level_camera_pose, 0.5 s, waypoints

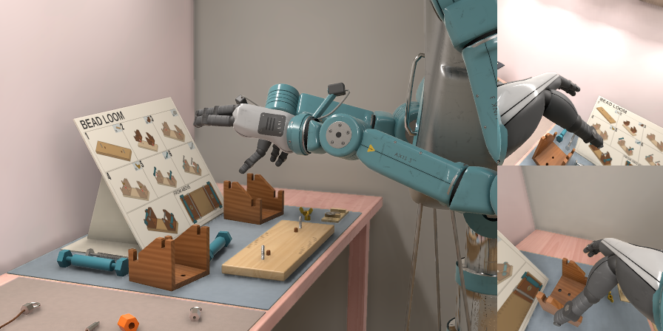R 25 351 1795, -45 85 27, 52 0 85, 96, tips 16 -25 115, 21 118 117, 4 119 117. L -26 192 1342, -44 23 87, 88 29 37, 96, tips 15 12 123, 21 -106 124, 4 -106 125. Base. Camera 471, 0 19 98, 100 0 0
R506588699455585527552500585096t500500500i500500500m500500500 L493548586456523587588529537096t500500500i500500500m500500500 B500500500

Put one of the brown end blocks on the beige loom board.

R505592699i500501500m500501500
